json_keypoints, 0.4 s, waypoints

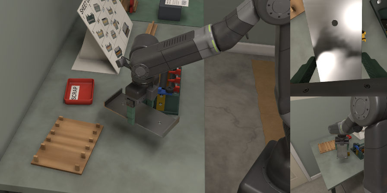R 509 179 118, 1 0 -100, 1 -100 0, 89. Base. Camera 2 912 901, 44 -64 -63, -80 -59 5
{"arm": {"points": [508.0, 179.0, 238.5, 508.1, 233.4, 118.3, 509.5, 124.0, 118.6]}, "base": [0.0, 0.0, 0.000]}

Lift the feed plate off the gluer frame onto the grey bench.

{"arm": {"points": [458.4, 249.6, 171.6, 438.7, 295.4, 51.7, 478.9, 204.5, 51.6]}, "base": [0.1, 0.1, 0.000]}
